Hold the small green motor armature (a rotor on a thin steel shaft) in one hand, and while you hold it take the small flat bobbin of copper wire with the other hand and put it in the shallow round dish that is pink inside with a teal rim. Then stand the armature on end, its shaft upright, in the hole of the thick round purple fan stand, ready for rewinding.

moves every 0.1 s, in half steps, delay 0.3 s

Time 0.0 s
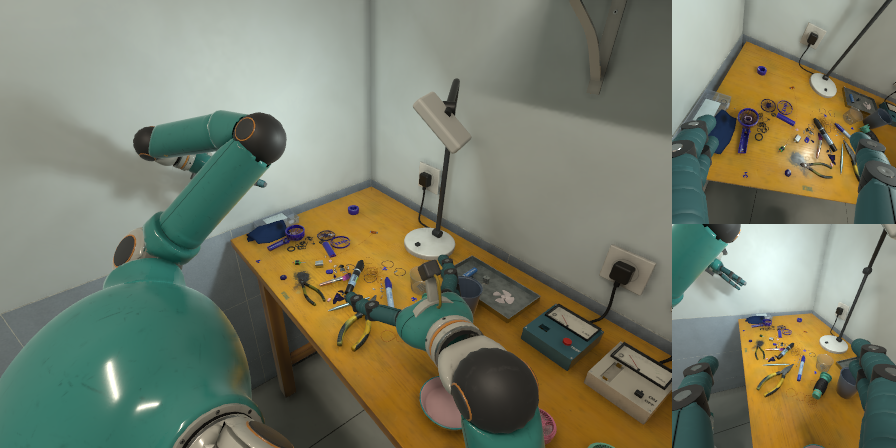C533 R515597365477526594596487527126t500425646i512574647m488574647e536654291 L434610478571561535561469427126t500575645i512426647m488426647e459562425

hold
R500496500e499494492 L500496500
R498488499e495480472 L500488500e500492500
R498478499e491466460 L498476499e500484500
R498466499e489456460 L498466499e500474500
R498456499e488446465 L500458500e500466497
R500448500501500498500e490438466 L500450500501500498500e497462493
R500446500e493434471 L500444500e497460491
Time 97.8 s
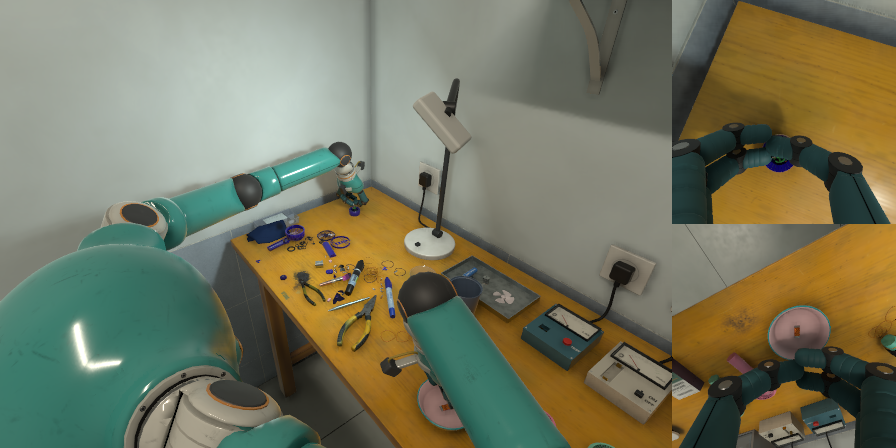C533 R533644353522597514477491597000t500508630i512517631m488518631e534595272 L506663542524590536578504438000t500493630i512481631m488482631e431616478

L501498496
L500500497
L503500497
L504500496
L506500494e499494501
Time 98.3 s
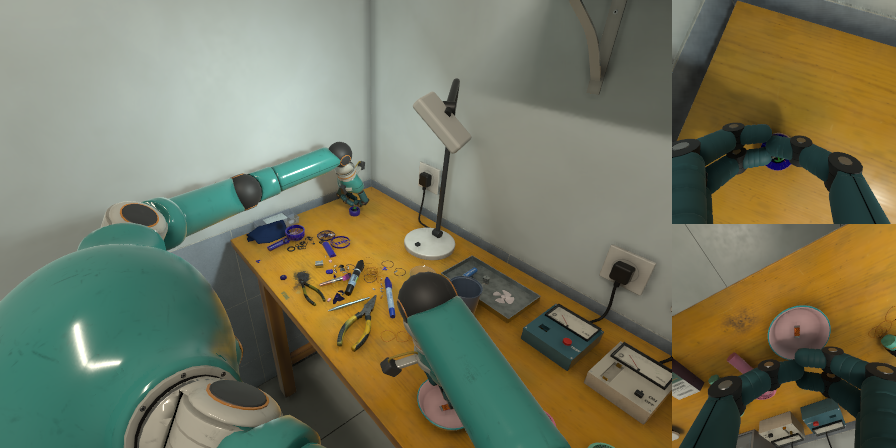C533 R533644353522597514477491597000t500508630i512517631m488518631e534595272 L506662541524590536578504438000t500493630i512481631m488482631e430617478

L503500494
L501498496
hold
L500500500
hold
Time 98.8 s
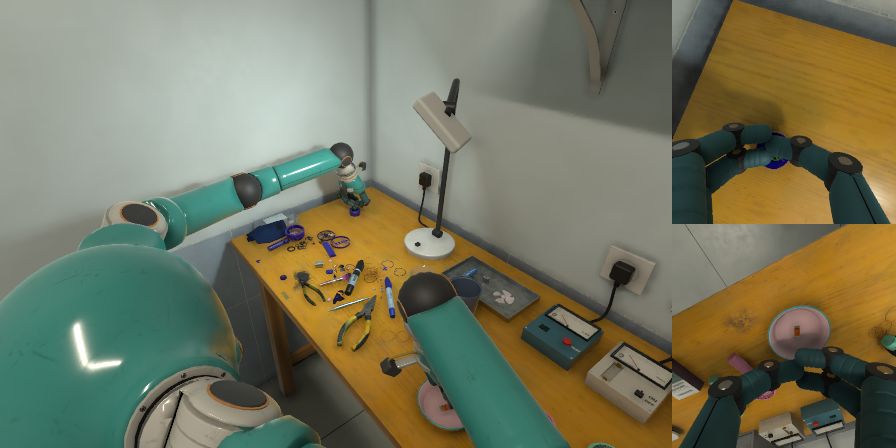C533 R533644353522597514477491597000t500508630i512517631m488518631e534595272 L507662540524590536578504437000t500493630i512481631m488482631e430616479

hold
hold
L501500499
hold
L504500499
L504500499
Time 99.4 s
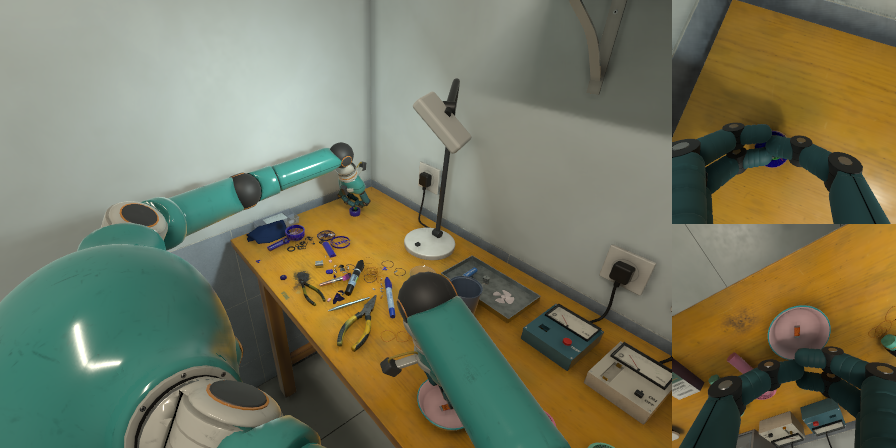C533 R533644353522597514477491597000t500508630i512517631m488518631e534595272 L507662540524590535578504438000t500493630i512481631m488482631e430616479

hold
L503500497
hold
hold
hold
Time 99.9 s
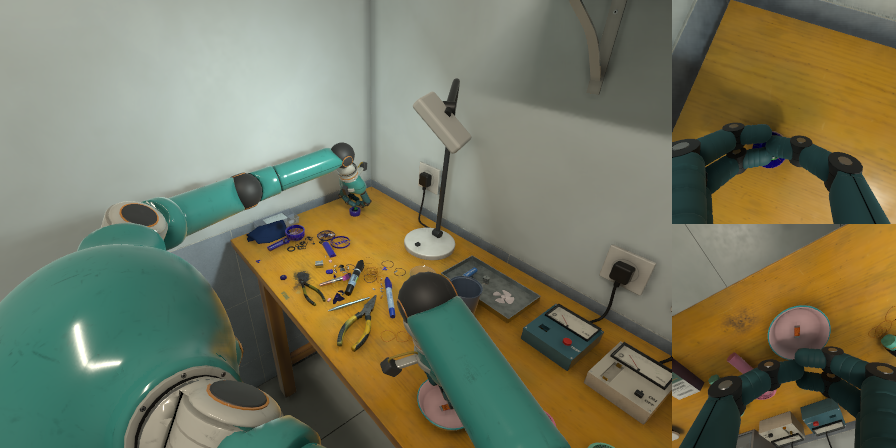C533 R533644353522597514477491597000t500508630i512517631m488518631e534595272 L508662539524590535578504438000t500493630i512481631m488482631e431616478

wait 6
L500500503
L500498506
L500492506
L499486504
L499480504
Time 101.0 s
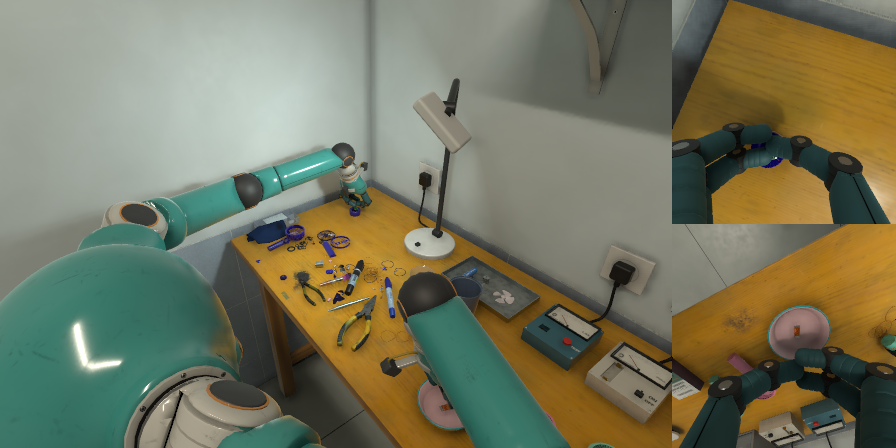C533 R533644353522597514477491597000t500508630i512517631m488518631e534595272 L508662539524590535578504438000t500493630i512481631m488482631e431615478

L500476503
L500470500
L499468496
L499478496
hold
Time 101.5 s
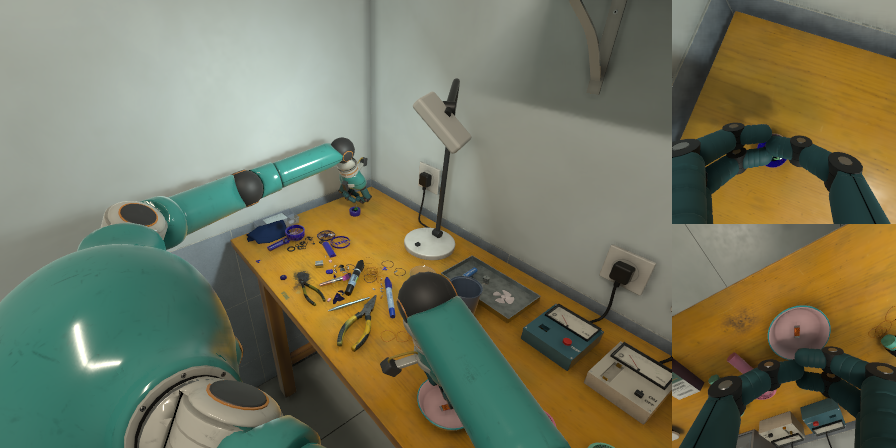C533 R533644353522597514477491597000t500508630i512517631m488518631e534595272 L508657540524590535578504437000t500493630i512481631m488482631e432613479

hold
hold
Rt500478501i500499500 L499480493t500523500i500501500
Rt500467499i500508499m500508499 L496460484501500499500t500529499i500493500m500492500
Rt500464500i500516501m500516501 L491448469503500497500t500537500i500485501m500485501
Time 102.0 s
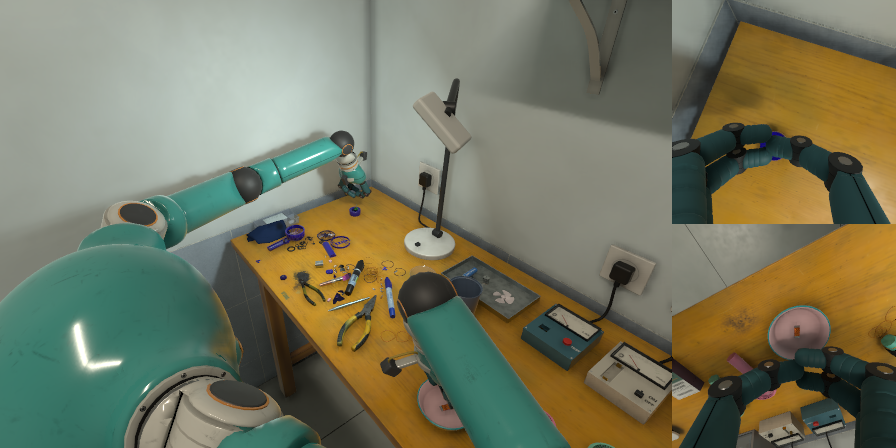C533 R533644353522597514477491597000t500508630i512517631m488518631e534595272 L508654540524590535578504438000t500493630i512481631m488482631e431612479

Rt500474500 L485448455503500497500t500524501
Rt500485500 L481446442501500496500t500515502
L478448431501500493500
L477456427503500494500t500503500e452494515
L475464428501500496500t500501499
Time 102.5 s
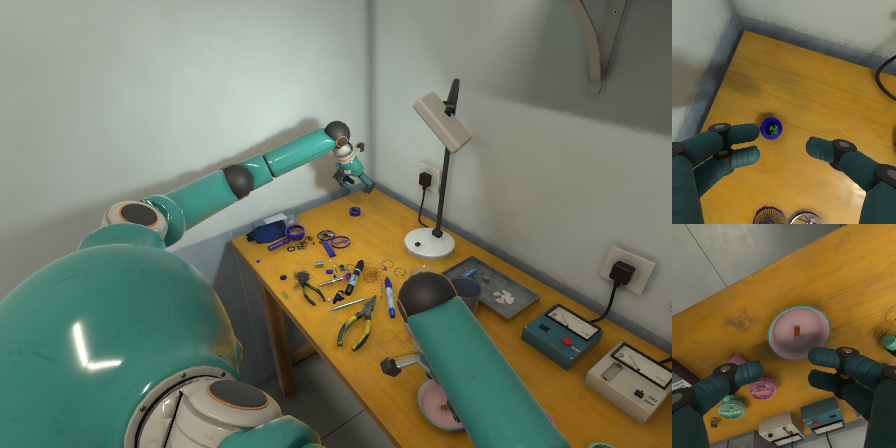C533 R533644353522597514477491597045t500469631i512531632m488532632e534595272 L505640530527589538578503438046t500532631i512468631m488469632e422611483

L478474437501500496500t500500499
L483484446501500496500
L488492463
L494498477499500499500
hold
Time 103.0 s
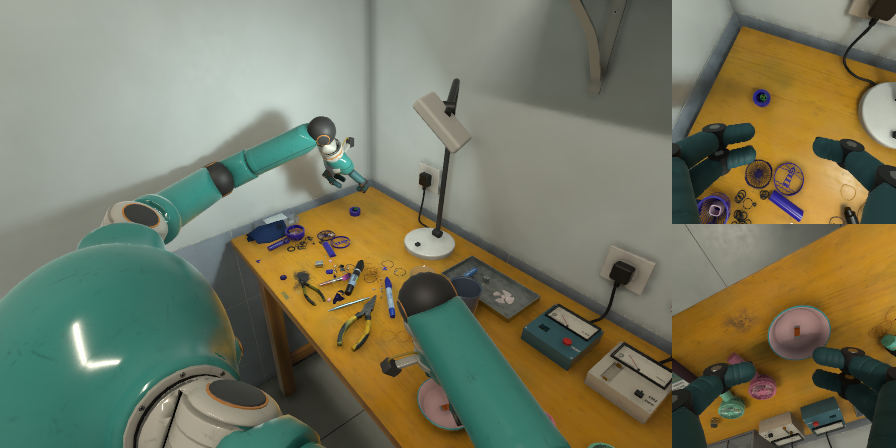C533 R533644353522597514477491597050t500466631i512533632m488533632e534595272 L499631512532586540578500438050t500534631i512467631m488468632e412611486

hold
L500500500
hold
hold
hold
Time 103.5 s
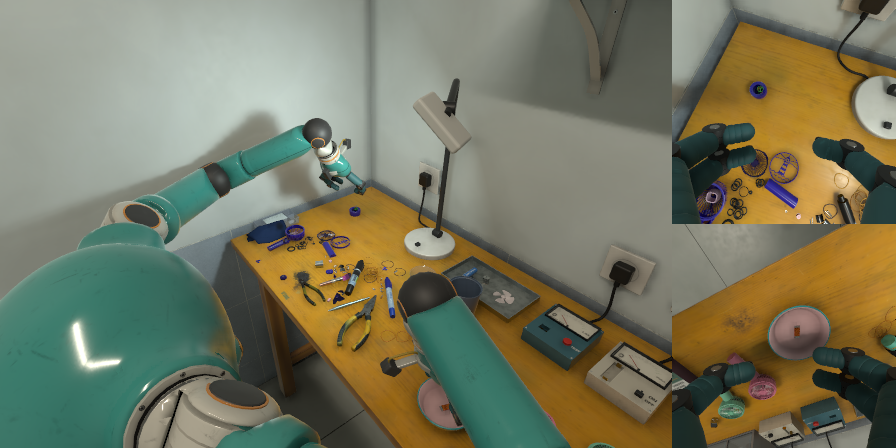C533 R533644353522597514477491597050t500466631i512533632m488533632e534595272 L498631509532586540578500438050t500534631i512467631m488468632e411611486

hold
hold
hold
hold
hold
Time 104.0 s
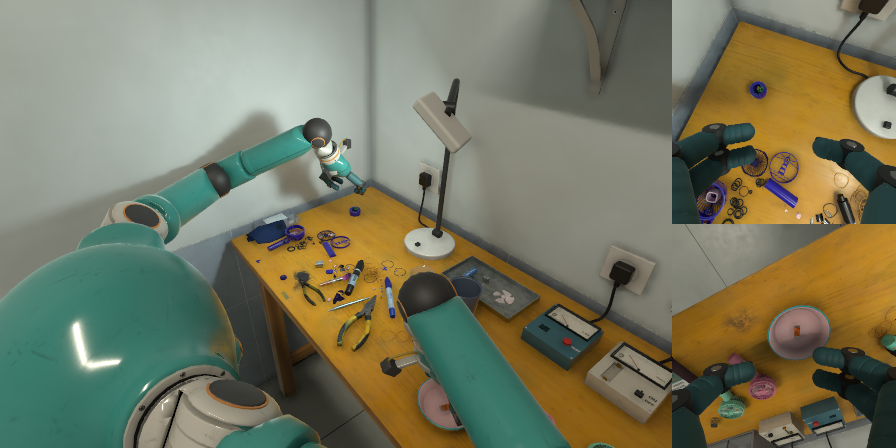C533 R533644353522597514477491597050t500466631i512533632m488533632e534595272 L498631509532586540578500438050t500534631i512467631m488468632e411611486

done
